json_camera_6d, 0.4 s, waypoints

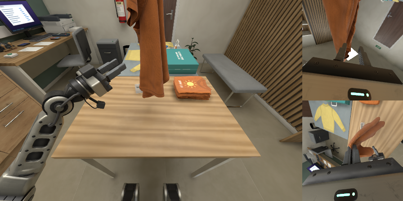R -8 -318 206, -9 25 96, 38 90 -20, 3. L -115 -126 356, 67 -64 37, -73 -50 47, 36. Base. Head 0 46. Camera 452, 0 -70 -72
{"right": {"position": [-0.008, -0.318, 0.206], "rotation": [0.919, -0.353, 0.176, 0.384, 0.902, -0.195], "gripper": 0.003}, "left": {"position": [-0.115, -0.126, 0.356], "rotation": [0.118, 0.587, 0.801, -0.730, -0.496, 0.470], "gripper": 0.036}, "base": [0.000, 0.000, 0.000], "head": [0.002, 0.799]}

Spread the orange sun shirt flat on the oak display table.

{"right": {"position": [-0.008, -0.308, 0.196], "rotation": [0.919, -0.353, 0.177, 0.384, 0.902, -0.197], "gripper": 0.000}, "left": {"position": [-0.131, -0.127, 0.354], "rotation": [0.125, 0.628, 0.768, -0.539, -0.607, 0.584], "gripper": 0.036}, "base": [0.000, 0.000, 0.000], "head": [0.000, 0.796]}
